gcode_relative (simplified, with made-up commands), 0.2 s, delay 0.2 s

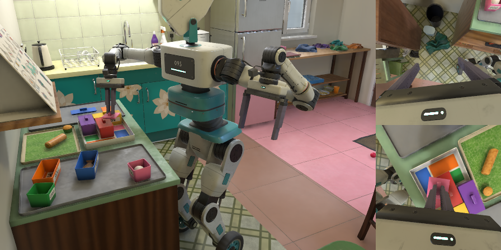R 362 -279 127, 20 15 -97, 60 -80 0, 13. L 225 499 221, 26 0 -97, 0 -100 0, 128. Base. Camera 1091 1087 675, -62 -68 -39, -73 68 -2

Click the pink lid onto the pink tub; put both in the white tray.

T1 G91 G1 X14.4 Y54.5 Z-2.1 A-0.3 B0.3 C6.1 S0.0
